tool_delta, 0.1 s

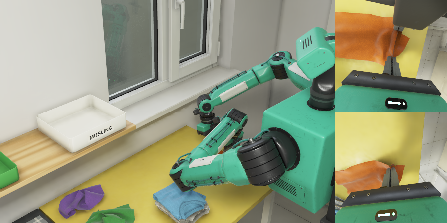R 202 1080 1601, 18 98 -12, 74 -5 67, 2. L 262 1079 1529, -12 98 18, 75 -4 67, 3. Base. Camera 1907, 0 49 87, 100 0 0

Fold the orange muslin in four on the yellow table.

R497491487497500500502 L501491487498500500502 B500500500
